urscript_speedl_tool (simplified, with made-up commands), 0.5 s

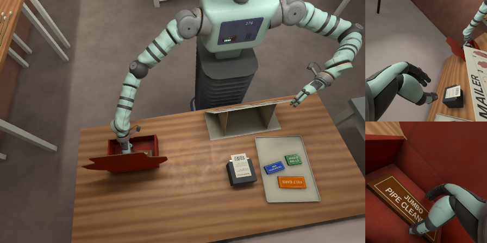R -321 1013 290, 0 100 0, 3 0 -100, 72, tips 13 -2 104, 18 80 105, 3 85 106. L 446 714 421, -39 87 -30, 65 49 58, 26, tips 13 -20 105, 18 -59 105, 3 -59 106. Base. Camera 1053, -4 90 43, 100 4 0

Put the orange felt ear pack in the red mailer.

right: speedl(in_tool([0.120, -0.046, -0.198, -0.01, 0.00, 0.17]), a=5)
right: rq_move(35)
right: set_thumb([0.000, 0.000, 0.000])
right: set_index([0.000, 0.002, 0.000])
right: set_middle([0.000, -0.004, 0.000])
left: speedl(in_tool([0.001, 0.000, -0.001, 0.00, 0.00, 0.00]), a=5)
left: rq_move(173)
left: set_thumb([0.000, 0.000, 0.000])
left: set_index([0.000, 0.000, 0.000])
left: set_middle([0.000, 0.000, 0.000])
set_base([0.000, 0.000, 0.000])
